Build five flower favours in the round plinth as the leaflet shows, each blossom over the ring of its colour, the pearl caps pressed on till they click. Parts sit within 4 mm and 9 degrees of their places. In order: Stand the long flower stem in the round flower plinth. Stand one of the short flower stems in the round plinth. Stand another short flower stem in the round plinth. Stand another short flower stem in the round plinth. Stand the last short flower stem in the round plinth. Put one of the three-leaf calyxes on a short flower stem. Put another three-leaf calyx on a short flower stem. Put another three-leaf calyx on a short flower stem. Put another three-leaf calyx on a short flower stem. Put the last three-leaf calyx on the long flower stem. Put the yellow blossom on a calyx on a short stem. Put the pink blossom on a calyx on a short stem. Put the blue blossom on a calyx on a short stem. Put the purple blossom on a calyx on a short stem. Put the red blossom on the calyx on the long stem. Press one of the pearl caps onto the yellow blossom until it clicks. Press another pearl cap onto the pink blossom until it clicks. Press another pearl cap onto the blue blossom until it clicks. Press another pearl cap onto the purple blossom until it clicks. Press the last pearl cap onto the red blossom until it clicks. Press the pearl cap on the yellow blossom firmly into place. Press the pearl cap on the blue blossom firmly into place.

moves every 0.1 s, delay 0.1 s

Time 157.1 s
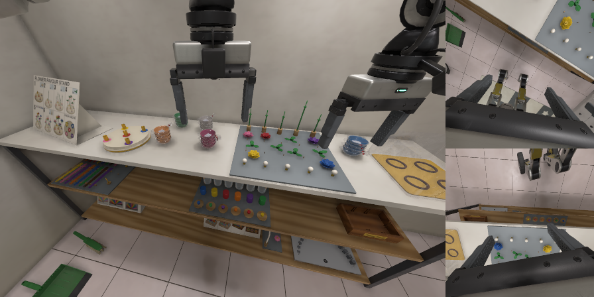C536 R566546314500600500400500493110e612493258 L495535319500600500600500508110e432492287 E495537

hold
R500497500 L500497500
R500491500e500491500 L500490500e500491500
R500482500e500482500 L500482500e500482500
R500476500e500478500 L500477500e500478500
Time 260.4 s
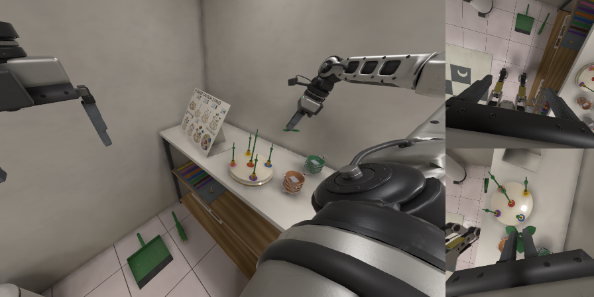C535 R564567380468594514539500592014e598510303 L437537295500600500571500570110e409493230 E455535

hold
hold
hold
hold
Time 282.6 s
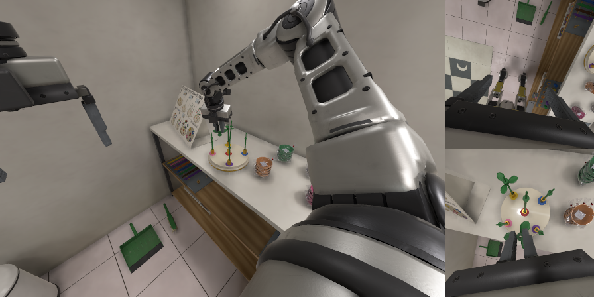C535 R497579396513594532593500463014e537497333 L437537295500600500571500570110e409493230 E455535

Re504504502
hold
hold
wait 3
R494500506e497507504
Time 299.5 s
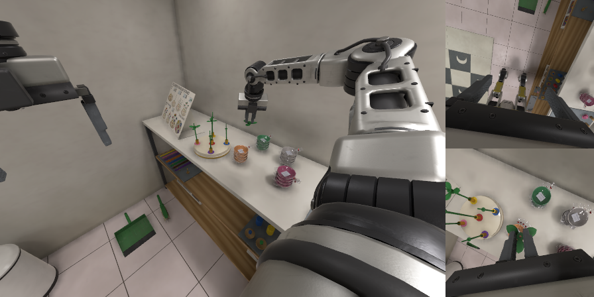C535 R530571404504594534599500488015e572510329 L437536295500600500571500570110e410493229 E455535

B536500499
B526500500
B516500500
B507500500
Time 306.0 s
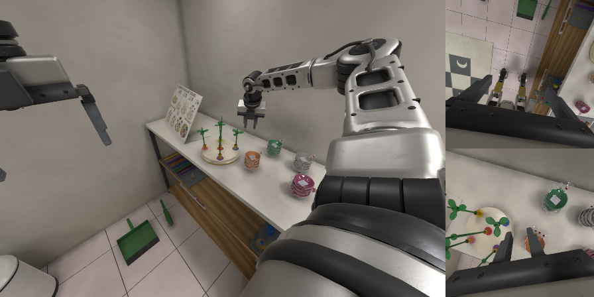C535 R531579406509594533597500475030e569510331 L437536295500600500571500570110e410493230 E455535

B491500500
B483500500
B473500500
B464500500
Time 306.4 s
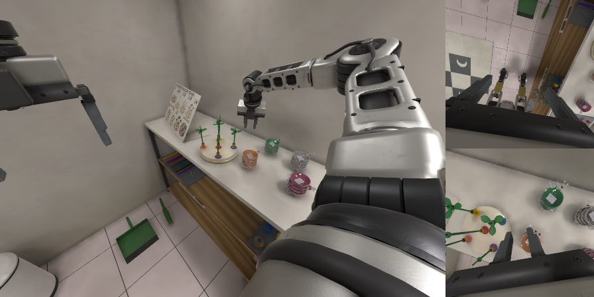C535 R532579405509594533597500474030e569510331 L437536295500600500571500570110e410493229 E455535

B457500500
B451500500
B445500500
B439500500
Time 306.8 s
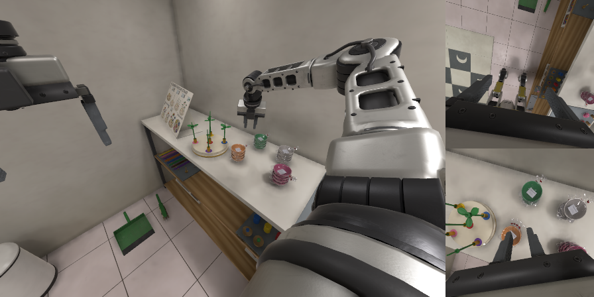C535 R532579406509594533597500475030e569510331 L437536295500600500571500570110e410493229 E455535

B435500500
B433500500
B432500500
B432500500
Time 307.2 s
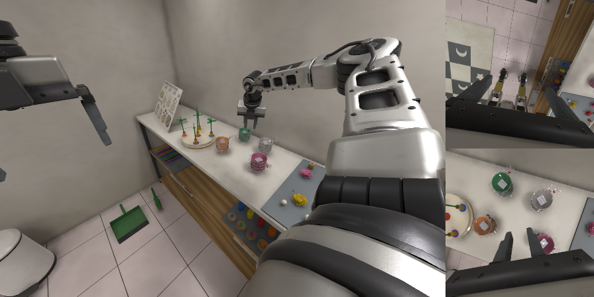C535 R531579406509594533597500475030e569510331 L437536295500600500571500570110e410493230 E455535

B433500500
B436500500
B440500500
B444500500
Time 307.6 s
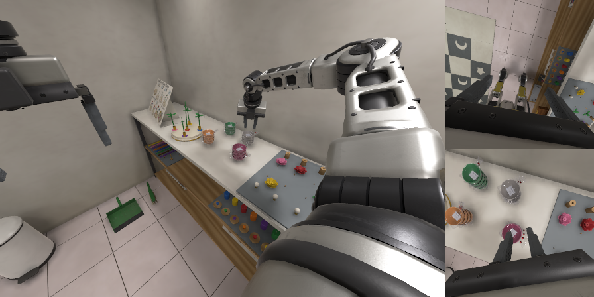C535 R531579406509594533597500475030e569510332 L437536295500600500571500570110e409493230 E455535

B450500500
B456500500
B464500500
B472500500
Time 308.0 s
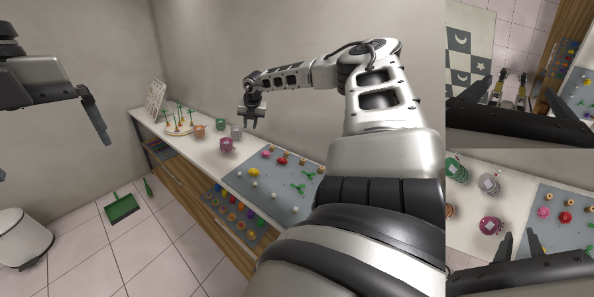C535 R531579406509594533597500475030e569510332 L437536295500600500571500570110e409493230 E455535

B481500500
B490500500
hold
hold
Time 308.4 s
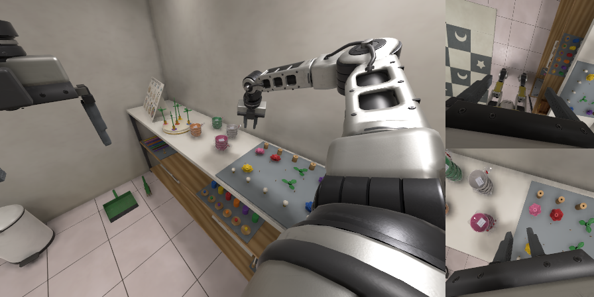C535 R531579406509594533597500475030e569510332 L437536295500600500571500570110e409493230 E455535

hold
hold
hold
R507504494500501500500
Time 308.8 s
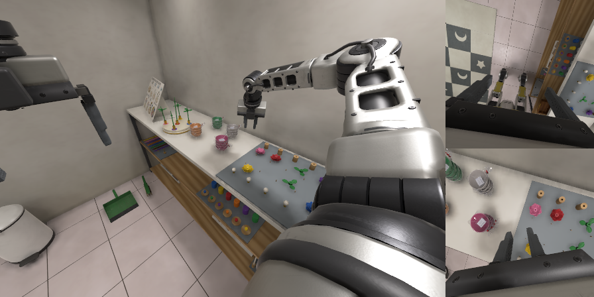C535 R531579406509594533597500475030e569510331 L437536295500600500571500570110e410493230 E455535

R513507487500503500500
R517509483500504500500
R518510481500504500500e527520489
R519511481500504500500e530532488
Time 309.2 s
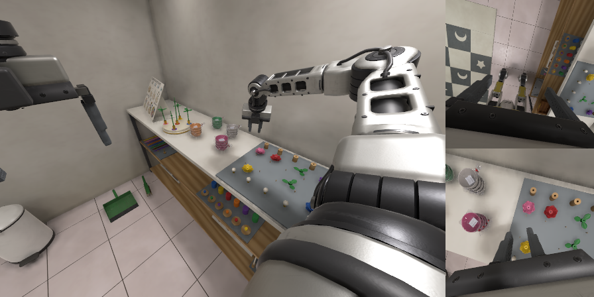C535 R538582399510594533595500470030e579516327 L437536295500600500571500570110e410493230 E455535

R517511483500503500500e524525488
R513510484500502500500e514503489
R513508484500503500500e507482489
R515507485499504499500e503474489
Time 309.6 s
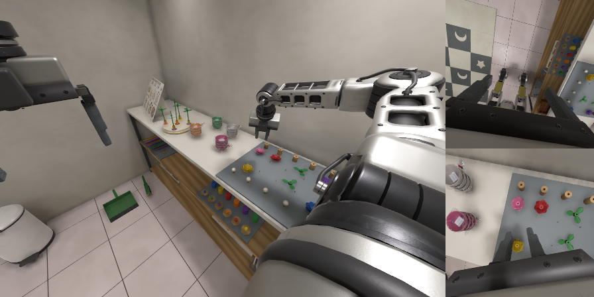C535 R545587391511594533594501466030e586519322 L437536295500600500571500570110e410493230 E455535

R518510483499504499500
R524514476500505500500
R530516469500506501500
R532518467500506500500
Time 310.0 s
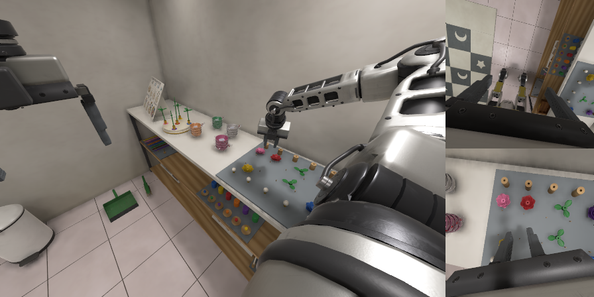C535 R555592381514594532591501459030e588507315 L437536295500600500571500570110e410493230 E455535

R531519468499506500500
R529520470499506500500
R527520472500506500500
R525521475500505500500
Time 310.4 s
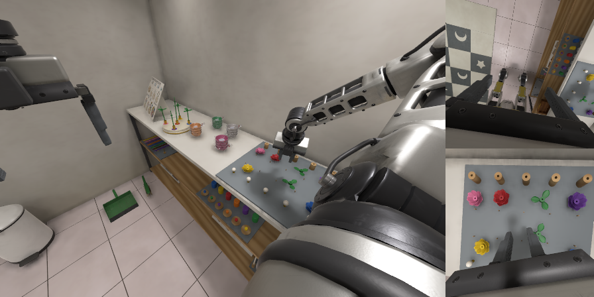C535 R568601368516594530587501450030e589500308 L437536295500600500571500570110e410493230 E455535

R521522479499504500500
R514522486499503499500
R507519492
R502515497500501500500
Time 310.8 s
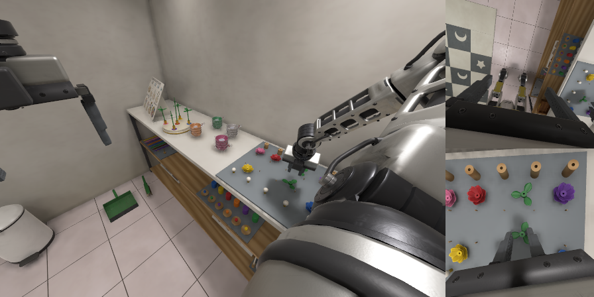C535 R574610361518594529585500447030e590502309 L437536295500600500571500570110e410493230 E455535

R501510499
R500506500
R500504501
R500503500
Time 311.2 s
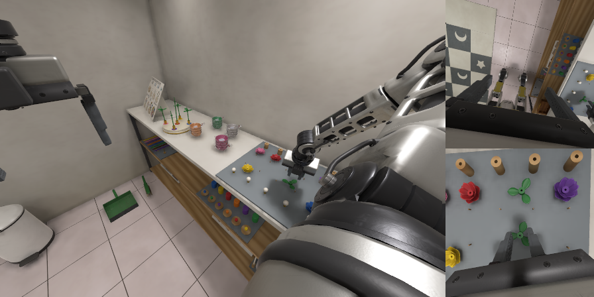C535 R574614361518594529584500446030e590504310 L437536295500600500571500570110e410493230 E455535

hold
hold
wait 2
R498507500500499500500
R496514500500498500500
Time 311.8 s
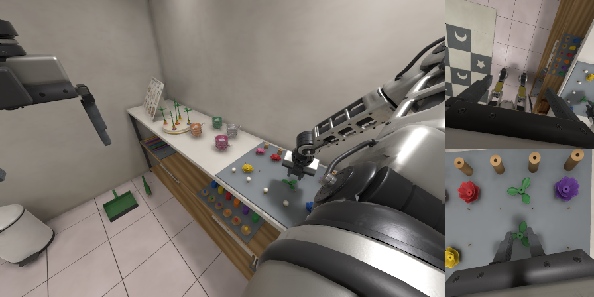C535 R574614361518594529584500446030e590505311 L437536295500600500571500570110e410493230 E455535

R497516499
R499515499
R500510500
hold
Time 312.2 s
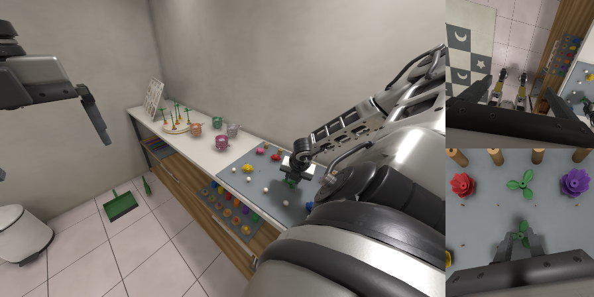C535 R573621360518594529585500448030e591510314 L437536295500600500571500570110e410493230 E455535

R500501500
R500501500500500500470
hold
R500500500
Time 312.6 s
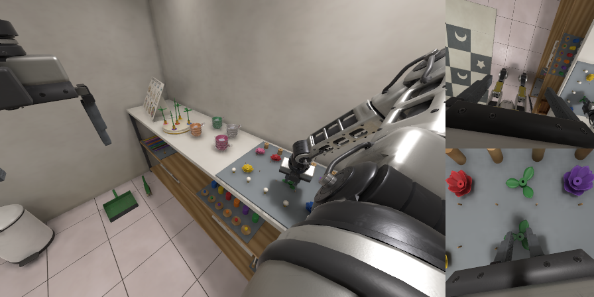C535 R573622361518594529585500448014e591511314 L437536295500600500571500570110e410493230 E455535

hold
R500498500
R499490500
R497480501
